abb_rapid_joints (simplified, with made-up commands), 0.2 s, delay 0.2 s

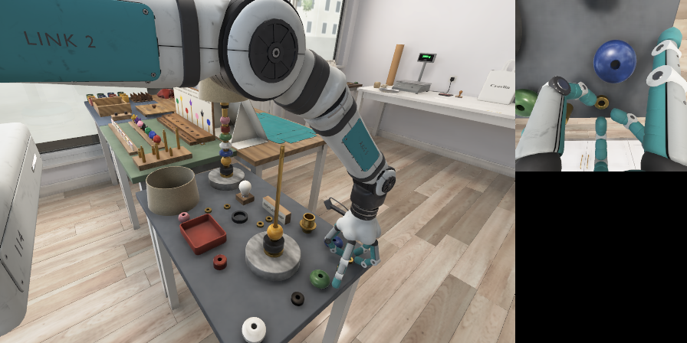R joints 5 83 51 0 47 47, 735 -64 18, 0 0 -100, 61 -79 0, 30, tips 0 -24 132, 109 -35 133, 14 18 132, -13 18 132, -113 -37 129. Torso joints 747. Base. Camera 241 -292 528, 53 71 -48, 81 -58 4
MoveAbsJ [5.5,82.7,50.6,-0.1,46.7,47.1], v10, fine, tool0;
g_MoveTo 30.2;
Set_thumb [0.0,-24.3,132.4];
Set_index [108.6,-35.1,133.1];
Set_middle [13.5,18.0,132.0];
Set_ring [-13.2,18.2,132.0];
Set_little [-113.1,-36.7,129.0];
Set_torso [746.6];
Set_base [0.0,0.0,0.0];

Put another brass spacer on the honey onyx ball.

MoveAbsJ [5.5,86.1,47.2,-0.1,46.4,47.0], v80, fine, tool0;
g_MoveTo 31.4;
Set_thumb [0.0,-24.7,132.7];
Set_index [112.4,-36.6,128.6];
Set_middle [14.2,18.8,132.4];
Set_ring [-13.7,19.0,132.3];
Set_little [-112.8,-36.4,129.3];
